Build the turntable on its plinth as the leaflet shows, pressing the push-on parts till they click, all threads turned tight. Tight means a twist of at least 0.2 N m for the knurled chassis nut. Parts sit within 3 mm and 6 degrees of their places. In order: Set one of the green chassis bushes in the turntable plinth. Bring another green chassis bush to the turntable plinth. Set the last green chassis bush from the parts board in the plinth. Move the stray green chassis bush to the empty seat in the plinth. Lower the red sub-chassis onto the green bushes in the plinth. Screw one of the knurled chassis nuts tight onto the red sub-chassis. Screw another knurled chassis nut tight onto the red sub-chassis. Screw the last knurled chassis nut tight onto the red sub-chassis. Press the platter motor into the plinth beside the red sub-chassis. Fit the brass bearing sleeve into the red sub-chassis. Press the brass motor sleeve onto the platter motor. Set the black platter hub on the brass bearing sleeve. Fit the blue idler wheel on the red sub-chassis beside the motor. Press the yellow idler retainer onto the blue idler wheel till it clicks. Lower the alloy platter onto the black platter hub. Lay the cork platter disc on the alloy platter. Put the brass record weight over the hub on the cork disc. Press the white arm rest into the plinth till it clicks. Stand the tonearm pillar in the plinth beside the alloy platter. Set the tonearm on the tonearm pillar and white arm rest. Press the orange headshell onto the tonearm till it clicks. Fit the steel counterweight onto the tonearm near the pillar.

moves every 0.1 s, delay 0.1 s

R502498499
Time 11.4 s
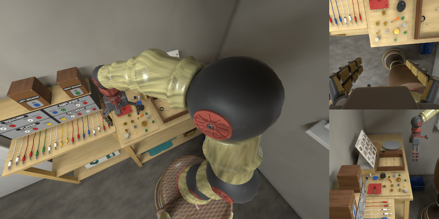C553 R446637336500600500591500541132e524530276

B503497500
B511490500
B520480500
B528472500
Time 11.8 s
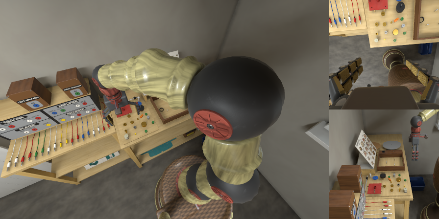C553 R447637338500600501591500541132e525530279

B533468500
B534468500
B530471499
B523477499
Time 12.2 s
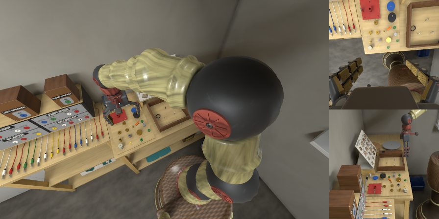C554 R446637336500600500591500541132e523530274

B514486500
hold
hold
hold
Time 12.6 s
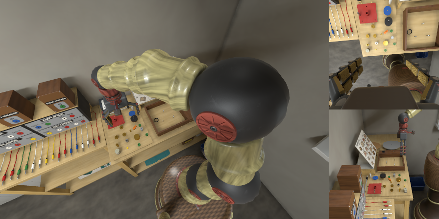C553 R446637335500600500591500541132e524530274

R500500502
hold
hold
hold
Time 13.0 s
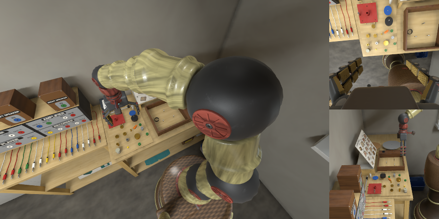C553 R447637336500600500591500541132e524530276

hold
hold
hold
R504497502500500500460
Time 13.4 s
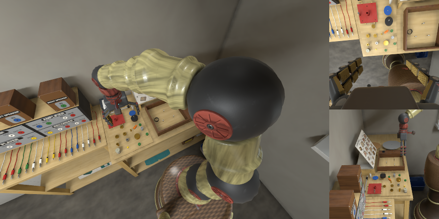C553 R446637336500600500591500541132e524530276

R508499505500500500460
R513515508500499500460
R516534510
R516544511500499500500
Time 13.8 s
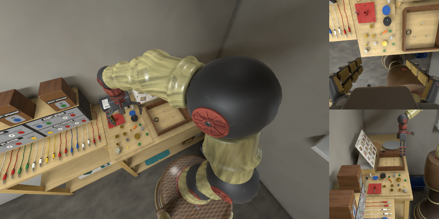C553 R451644340500600500591500542129e522531278

R515544511501498501460
R516544510501498500460
R516544510501499500460
R516545510501499500460
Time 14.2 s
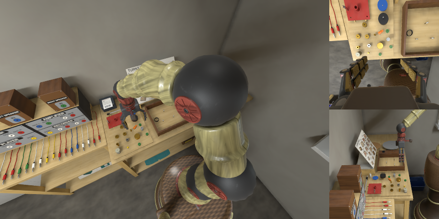C553 R457665345500600499590500544096e517535285

R515544510501498501460
R515545509500498500460
R514544509500499500460
R511540507501499500468
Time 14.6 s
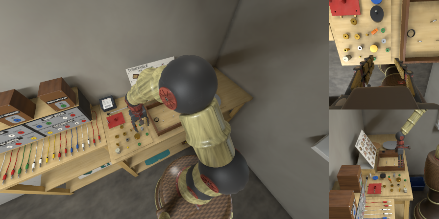C553 R462685349500600499589500546059e511541295

R509533505
R506523502
R503513501
R502507500
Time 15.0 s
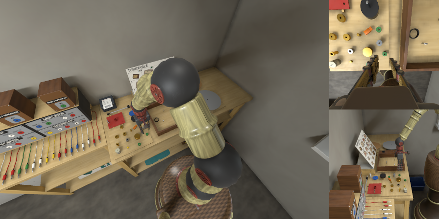C553 R465697351500600500589500547036e507546301

R502504500
R501501500
R501500499
R501499499
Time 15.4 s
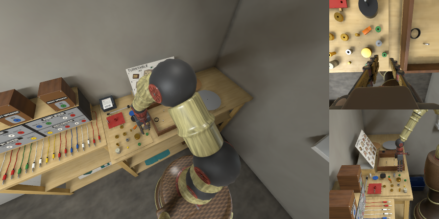C553 R465698351500600500589500547036e506546302

hold
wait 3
R502497500
hold
R502497499
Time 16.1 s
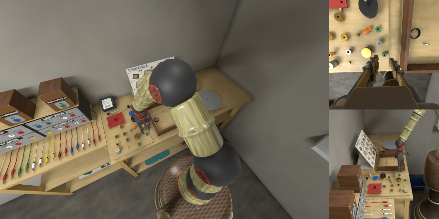C553 R465698351500600500588500547036e507546302

hold
hold
R502507500
R502515500500500501500
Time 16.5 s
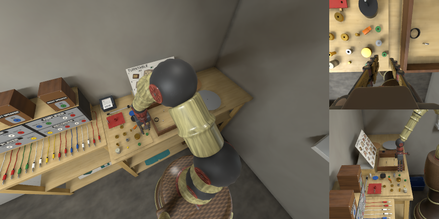C553 R465699351500600500589500547036e506547303

R502523501
R502525501
R502525499
R501520499
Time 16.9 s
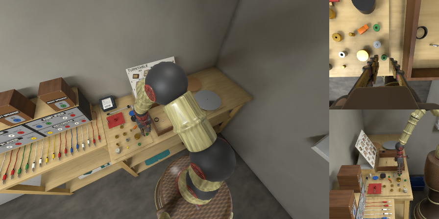C553 R465710351500600500589500546036e502553308

R502513499
R502506499
R501502500
R501500500
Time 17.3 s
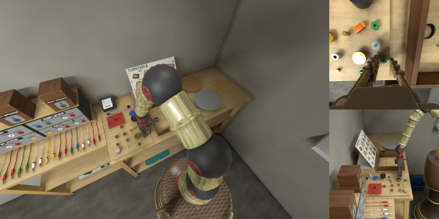C553 R465715351500600500589500547036e500555311

hold
hold
R501499499500500500464
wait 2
R501498500
hold
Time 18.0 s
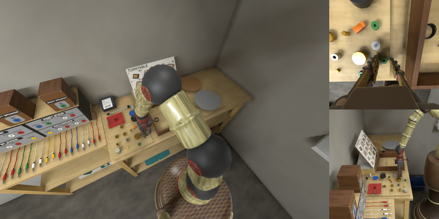C553 R465715351500600500589500547034e500556311

hold
hold
hold
hold
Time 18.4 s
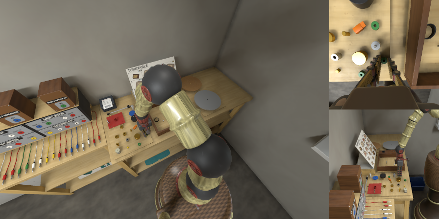C553 R465715351500600500589500547021e500556311

hold
hold
hold
hold
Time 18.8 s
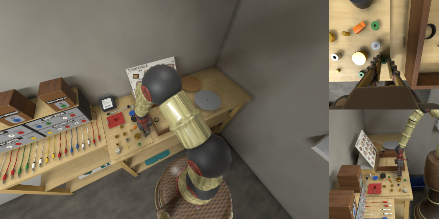C553 R465715351500600500589500547020e500556311

hold
R501488499
R502476500
R506463503
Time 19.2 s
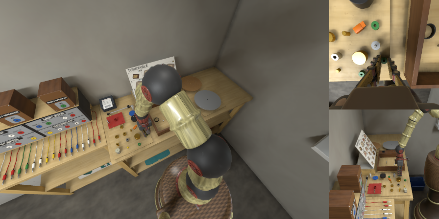C553 R465712351500600500589500547020e502553308

R514459507
R525467516
R535479525
R542489529
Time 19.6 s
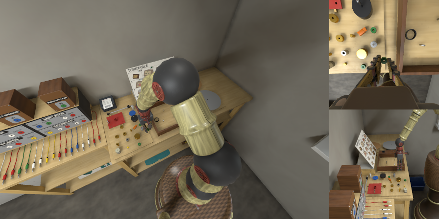C553 R472697357499600500588501547020e512546305

R543494531
R543497530
R543498529
R544498529
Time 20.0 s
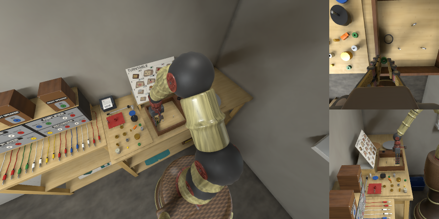C553 R490695370499600499589501547020e520546310

R544498529
R544499530
R543501529
R538503526
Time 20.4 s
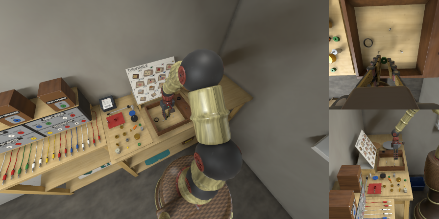C553 R508695383499600500588501547020e527548317

R532506521
R519509512
R506512504
R500510499
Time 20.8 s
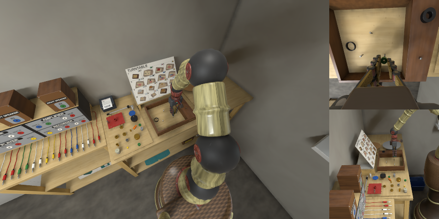C553 R519698390499600500589501546020e530552322

R499505498
R500501499
R500501499
hold
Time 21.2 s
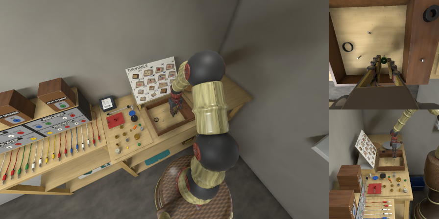C553 R519701391500600500589500547020e530553323

hold
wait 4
R500498498
hold
hold
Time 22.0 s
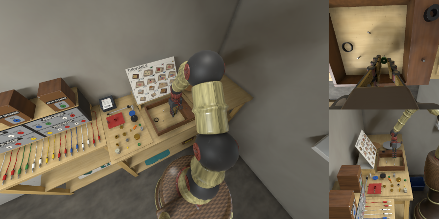C553 R519701390500600500589500547020e530553323

hold
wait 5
R500503500
R500507502
R500508501
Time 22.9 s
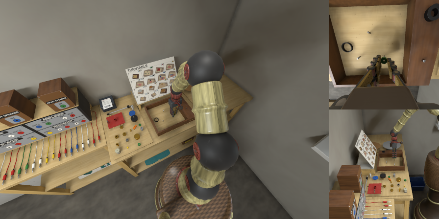C553 R519703391500600500589500547020e529554325

R501505500
R501504499
R500503499
R500501499
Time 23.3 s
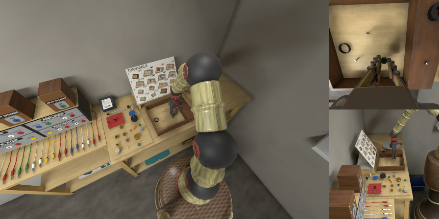C553 R519706391500600500589500547020e529555326

hold
hold
R500503499
R500507499
R500510499
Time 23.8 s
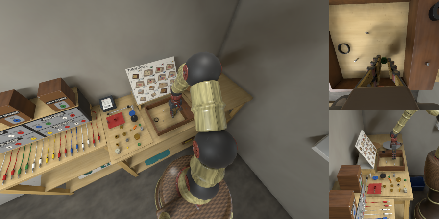C553 R519707391500600500589500547020e529556328

R500510499
R501509499
R501506499
hold
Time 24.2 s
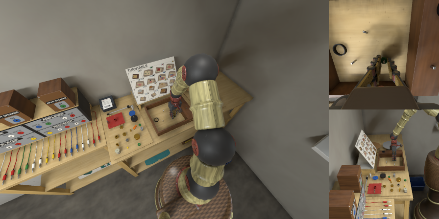C553 R519712391500600500589500547020e529559330

hold
R500500499500500500516
hold
hold
hold
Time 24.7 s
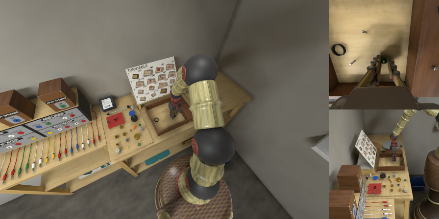C553 R519712391500600500589500547021e529559330

hold
hold
R500496498
R499488498
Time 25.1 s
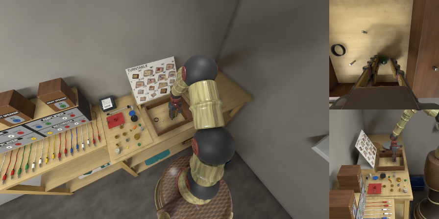C553 R519713391500600500589500547036e529559330

R497478496
R489469489500498500500
R479467480500496500500
R470474472500493500500
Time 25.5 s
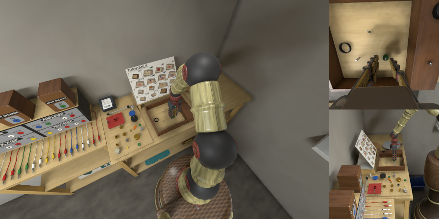C554 R515703388500600500588500548036e527551320

R465484468500490500500
R463492466499489500500
R463496466499490501500
R463498465499491501500
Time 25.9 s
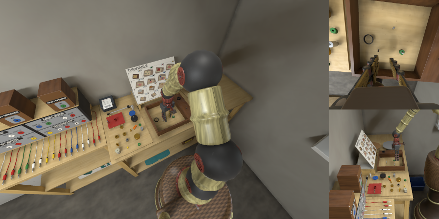C553 R500697374501600500580499560036e522546311

R463497465500490501500
R463497465500490501500
R463498465499491501500
R463499466499491501500
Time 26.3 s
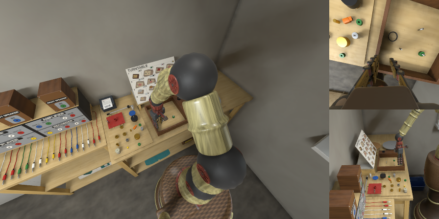C553 R484696359500600501570499571036e515544303

R463499466499490501500
R463498465499490501500
R463499465499490501500
R464505466499488501500
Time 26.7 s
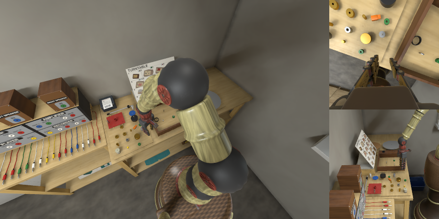C553 R468696344500600501560499580036e509544296

R466511468499488501500
R473519475499493501500
R481524482
R491522490
